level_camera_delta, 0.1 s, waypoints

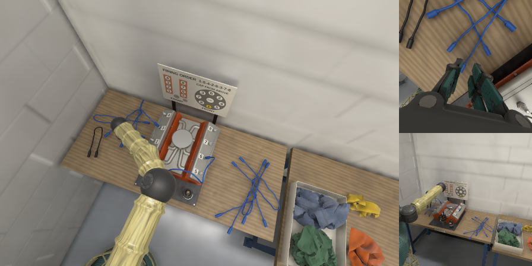R -368 1139 450, -10 99 8, 97 8 23, 24. Base. Camera 1303, 6 91 40, 100 -6 0

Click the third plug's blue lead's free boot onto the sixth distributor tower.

R490521499497509495500 B500500500
